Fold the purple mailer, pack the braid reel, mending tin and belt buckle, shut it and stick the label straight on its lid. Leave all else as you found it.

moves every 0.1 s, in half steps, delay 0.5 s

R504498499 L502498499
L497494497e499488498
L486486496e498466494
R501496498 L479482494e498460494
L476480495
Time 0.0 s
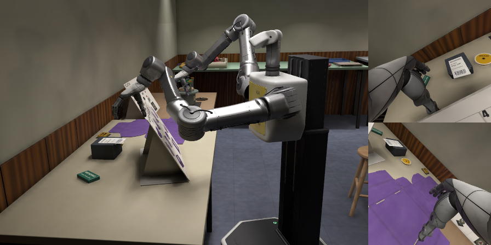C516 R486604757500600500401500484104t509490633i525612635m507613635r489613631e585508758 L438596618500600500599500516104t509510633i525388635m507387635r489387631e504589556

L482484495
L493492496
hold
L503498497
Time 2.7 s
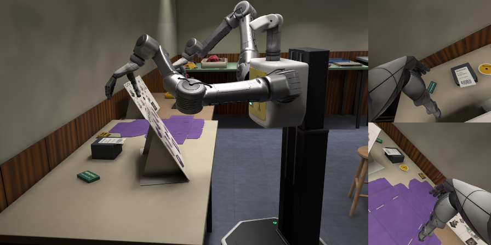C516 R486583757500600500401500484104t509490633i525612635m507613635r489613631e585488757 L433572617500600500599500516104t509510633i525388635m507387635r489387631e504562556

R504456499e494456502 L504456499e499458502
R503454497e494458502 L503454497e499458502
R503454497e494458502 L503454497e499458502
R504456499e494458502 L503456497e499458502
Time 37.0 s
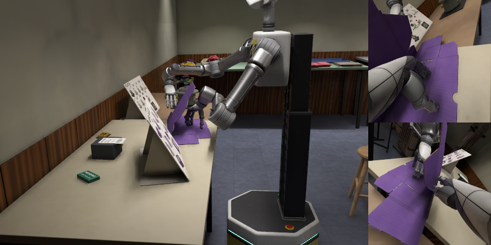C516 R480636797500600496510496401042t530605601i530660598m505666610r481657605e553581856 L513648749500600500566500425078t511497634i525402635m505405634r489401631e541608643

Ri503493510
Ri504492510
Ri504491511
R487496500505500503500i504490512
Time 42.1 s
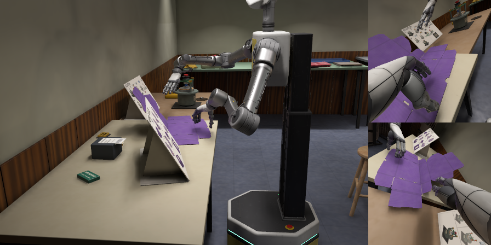C516 R481617829497600494458493409039t530605601i529655605m505666610r481657605e575568876 L525641733501597525573516434079t511497634i525402635m506401636r489401631e564607618

B499496505
B497484519
B495468538
B494455551
B494452554
B494459547
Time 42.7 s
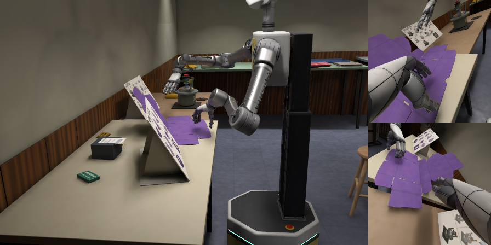C516 R480617828497600494458493409039t530605601i529655605m505666610r481657605e574568877 L525641733501597525574516434079t511497634i525402635m506401636r489401631e564607618

B496473533
R501496489
hold
hold
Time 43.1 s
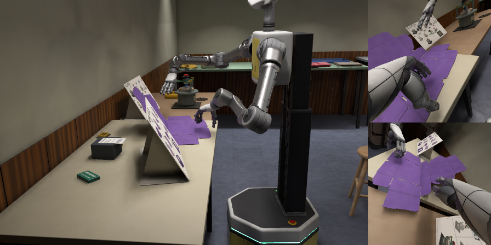C516 R473617825498600493470493405039t530605601i529655605m505666610r481657605e560568884 L530641736498597525581516444079t511497634i525402635m506401636r489401631e583607627

hold
hold
hold
hold
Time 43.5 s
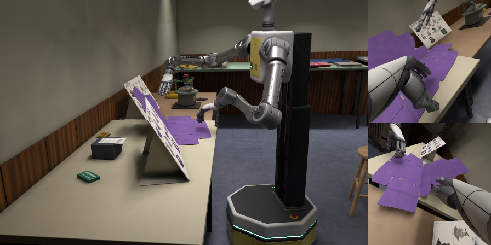C516 R470617822498600493476493403039t530605601i529655605m505666610r481657605e553568887 L531641737497597525584516449079t511497634i525402635m506401636r489401631e591607631

hold
hold
hold
hold
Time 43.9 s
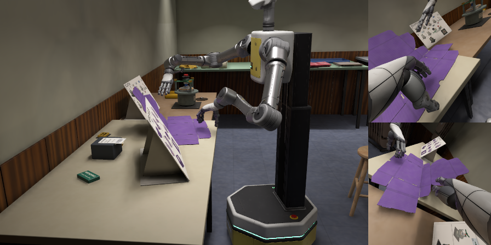C516 R470617823498600493476493403039t530605601i529655605m505666610r481657605e553568887 L531641737497597524584516449079t511497634i525402635m506401636r489401631e591607631

Rt498494507i499497504m500498502
Rt492467526i498486515m500489510r501495505
Rt485430536i497476521m501473519r503483515
Rt482406527i497467523m502460521r506471521
Rt486419510i498477514m502464515r506466520
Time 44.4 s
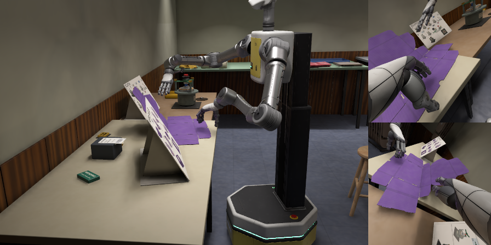C516 R470617823498600493476493403039t530605601i529655605m505666610r481657605e553568887 L531641737497597525584516449079t511497634i525402635m506401636r489401631e591607631

Ri499483508m501477507
Rt496474495m500486502r502484506
hold
Rt499494498
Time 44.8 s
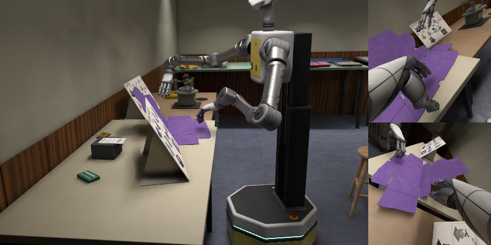C516 R470617823498600493476493403074t517544636i526630627m506640628r484641619e553568887 L531641737497597525584516449079t511497634i525402635m506401636r489401631e591607631

Rr500499500 Lt500501500i500498500m500503499
Lt499505501i497494501m499523492r499512500
Lt498509500i494489500m499542475r499540485
Lt498511499i493492499m500545458r500554458
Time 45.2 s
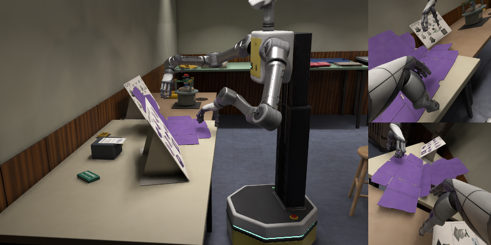C516 R470617823498600493476493403104t509494634i525614634m507615635r489615631e553568887 L531641737497597525584516449079t511497634i525402635m506401636r489401631e591607631

Lt499508498i495493498m501529458r501540448
Lt499505499i497496499r502516456
Lm501503489
Lm501500494
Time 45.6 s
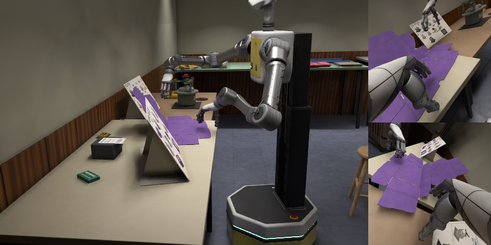C516 R470617823498600493476493403104t509490633i525613635m507613635r489613631e553568887 L531641737497597525584516449078t510500634i523397636m506415631r488407631e591607631

Lm500499495r500500498
hold
R513496494t501506501i500496501m500496500r500497500 Lt501495501i500507501
R537492483502500499500t501510501i500493501m500493500r500493500 Lt501491501i500510501
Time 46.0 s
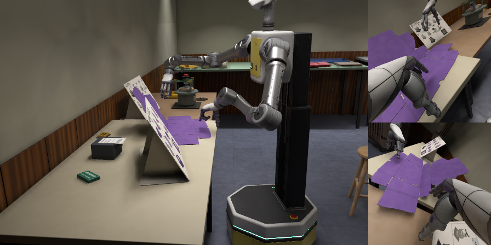C516 R470617823498600493476493403104t509490633i525613635m507613635r489613631e553568887 L531641737497597525584516449073t509510633i517388634m506453586r489456576e591607631

R563488467504500499500t502512500i500490500m500490500r500491500 Lt502489501i500512501
R583484450504500499500t502510500i500490499m500489500r500490500 Lt502489500i500511500
R580488433504500499500t501504500i500491499m500494500r500495500 Lt502491499i500511497
R559494412504496499500t500503500i500497500m500495500r500495500 Lt502491496i500511493
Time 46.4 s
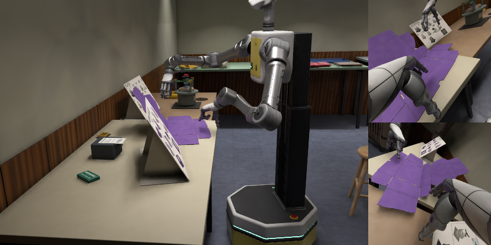C516 R470617822498600493476493403104t509491633i525612635m507612635r489612631e554568887 L531641737497597525584516449072t509509633i516389635m506453580r489456572e591607631

R533502392504494499500t500503500i500498500m500499500r500496500 L499502498t502491493i500510490
R512506386504494499500t500508500i500496500m500498500 L498508499t502490490i500510491
R503512384504494499500t500500501i500499500m500498500 L498512499t502490492i500510495
R500520387502494499500t500498500 L500512500t502490495i500504498
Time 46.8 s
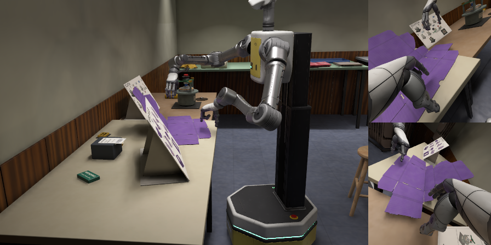C516 R485615814499600496475496403079t511504634i525599635m507600635r489601631e559567891 L531641737497597525584516449050t511495634i516405635m506453580r489456572e591607631

R497532392 L502512499t501493498i500503500
R493544400500496500500 L500514500t499501503i500503499
R489554405 L500514500t499497503i502510497m500500498r500500497
R487560412499496502500 L498512501t499504500i500501500m500501500r500500499
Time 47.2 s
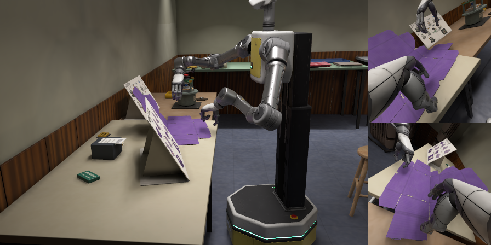C516 R488617791500600500479500402071t512509634i525595635m507598635r489598631e549574881 L531642737497597525584516449031t514483624i516419624m506453580r489456572e591608632

R489558428499496502500 L500510500t501499497
R494552452 Lm500500501
R496546474 L502500499t501498498r500500501
R499544490 Lt500498499i500502499
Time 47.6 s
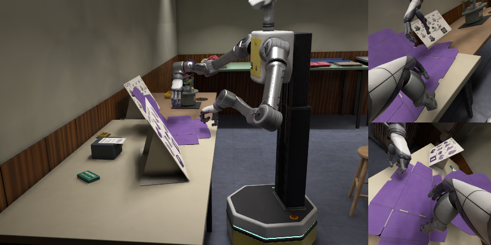C516 R487624773501600501482501402075t511505634i525597635m507597635r489598631e540583866 L530645737497597524584516449025t515479624i517423623m506453580r489456572e592608632

R499546498 Lt501490498i502510497m500500498r500500499
R502546499 Lt500499500i500500499m500500501r500500501
R502546501 Lt500500501i500497501m500500501
R501544502 Lr500500501
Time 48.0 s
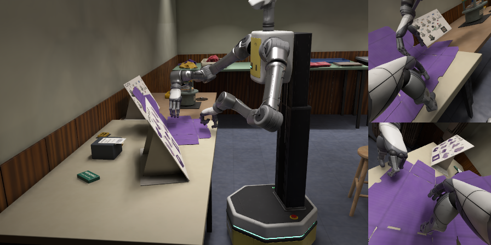C516 R485636759501600500484500401075t511505634i525597635m507597635r489598631e537590855 L530647737497597525584516449024t515478622i517423624m506453580r489456571e592609633

R502536501
hold
R503520503
Rm500502501
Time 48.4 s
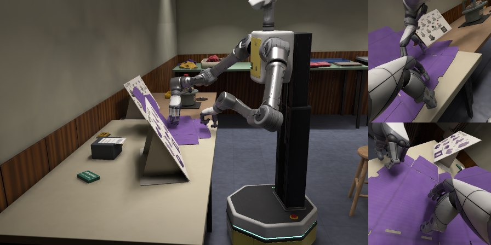C516 R485646758500600500484500401075t511505634i525597635m507597635r489598631e539594853 L530647737497597525584516449019t516474622i518425623m506453580r489456572e593609632

Rt500502501
Rm500502502
Ri500501501m499503502
L499500502
